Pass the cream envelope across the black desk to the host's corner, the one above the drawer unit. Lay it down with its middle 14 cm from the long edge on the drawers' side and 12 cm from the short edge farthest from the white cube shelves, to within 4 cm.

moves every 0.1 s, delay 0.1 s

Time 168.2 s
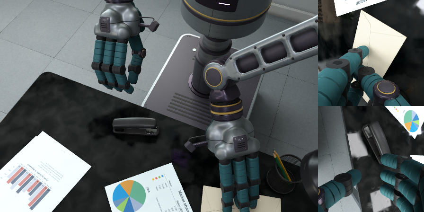C556 R476692404503586448449457426040t500464732i537532734m500533734r463533734e411532486 L554716321514574434484567572000t500471730i537483749m500447753r463484749e612568367

R512508504493495504500e486539509 L496501515501511500500t500471480i500506499
R514509505491494504500e486545511 L495502517501512500500t500475482r500504500
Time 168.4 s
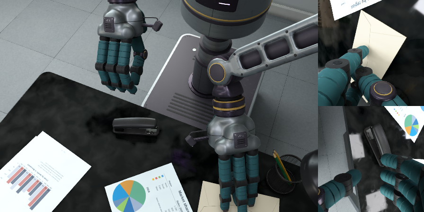C556 R478693404503583445453452426040t500464732i537532734m500533734r463533734e409537487 L553716324510574433489567573000t500467729i537483749m500446753r463483749e613567367

R516511505490494504500e487547510 L495502519501514500500t500475483i500507499
R518512507489493505500e489551510 L494501522501516500500i500508498m500539496r500505499
